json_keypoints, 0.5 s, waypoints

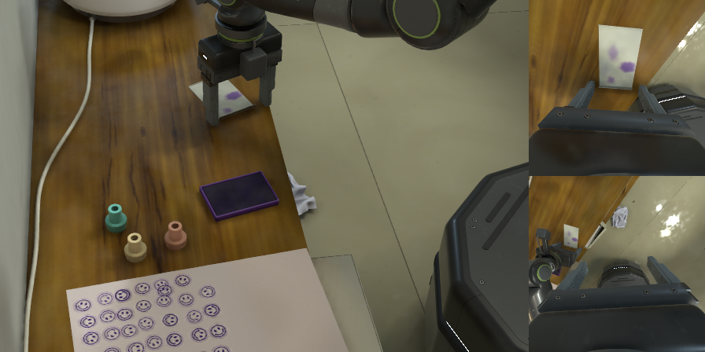R 575 17 276, 0 0 -100, 0 -100 0, 110. L 545 237 15, 0 0 -100, -37 -93 0, 80. Camera -54 1056 813, 41 -61 -68, -81 -58 4
{"right": {"points": [575.7, 16.9, 396.4, 575.4, 81.7, 276.2, 575.5, -48.3, 276.5]}, "left": {"points": [544.9, 237.1, 134.7, 526.2, 190.9, 14.6, 563.0, 283.9, 14.7]}}

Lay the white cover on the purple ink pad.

{"right": {"points": [575.6, 16.5, 396.3, 575.4, 81.4, 276.3, 575.4, -48.6, 276.3]}, "left": {"points": [545.3, 237.7, 133.4, 532.2, 204.9, 13.3, 558.4, 270.9, 13.5]}}
